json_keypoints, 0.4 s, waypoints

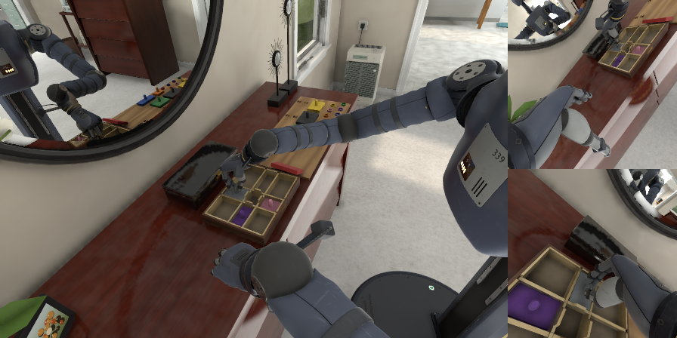R 670 -138 839, 3 -2 -100, 94 -33 3, 6, tips 15 35 124, 24 55 125, 7 56 125, -10 43 56, -22 42 51. L 539 225 951, 0 0 -100, -77 64 0, 96, tips 15 12 123, 21 -106 124, 4 -106 125, -13 -107 122, -28 -104 102. Base. Camera 443 475 1461, 19 -73 -65, -98 -18 -9
{"right": {"points": [666.5, -136.5, 958.6, 657.8, -134.1, 838.3, 682.0, -142.6, 839.1], "thumb": [15.1, 34.8, 123.7], "index": [23.9, 54.9, 125.2], "middle": [6.6, 56.0, 125.2], "ring": [-9.9, 43.3, 55.9], "little": [-21.7, 41.7, 51.0]}, "left": {"points": [538.6, 224.9, 1071.3, 494.2, 262.3, 951.4, 583.4, 188.2, 951.3], "thumb": [15.0, 12.0, 123.1], "index": [21.1, -105.7, 124.2], "middle": [4.0, -106.2, 125.3], "ring": [-12.5, -106.9, 121.5], "little": [-28.2, -104.4, 102.2]}, "base": [0.0, 0.0, 0.000]}

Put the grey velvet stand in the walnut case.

{"right": {"points": [666.0, -137.5, 947.6, 660.1, -135.2, 827.3, 679.0, -141.9, 828.0], "thumb": [15.9, 45.6, 120.1], "index": [22.6, 49.4, 123.2], "middle": [6.1, 50.4, 122.6], "ring": [-10.1, 43.2, 55.6], "little": [-21.3, 41.5, 51.2]}, "left": {"points": [538.8, 224.7, 1071.4, 493.9, 261.5, 951.4, 584.1, 188.5, 951.4]}, "base": [-0.4, 0.0, 0.000]}
